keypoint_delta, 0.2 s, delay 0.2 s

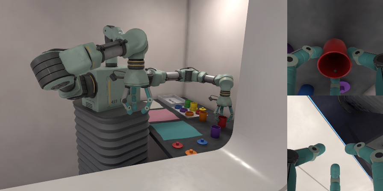R -26 226 701, 0 100 0, 74 0 67, 39, tips 0 -28 146, 24 14 146, -24 14 146. L 501 443 1188, 0 100 0, 21 0 98, 47, tips 0 31 147, 28 -16 147, -27 -15 146. Base. Camera 1396, 0 24 97, 100 -1 0

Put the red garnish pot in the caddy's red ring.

R500500500t500500500i500500500m500500500 L489436543497500486503500515t500491497i488507496m511506496 B500500500
